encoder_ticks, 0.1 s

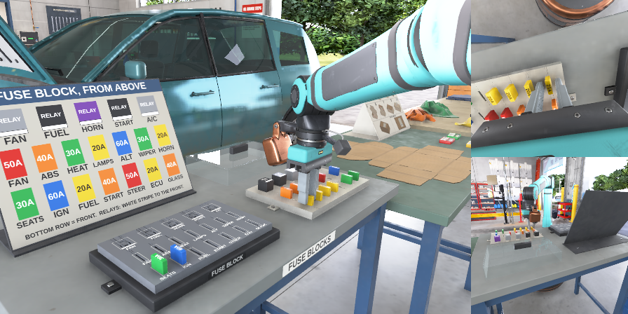R joints 47 -10 116 0 73 -36, 393 -352 38, 0 0 -100, 18 98 0, 24. Camera 123 389 354, 51 -81 -28, -85 -53 1
2580,1935,3371,2049,2882,1636,24

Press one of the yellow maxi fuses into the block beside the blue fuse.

2581,1936,3370,2049,2883,1636,0
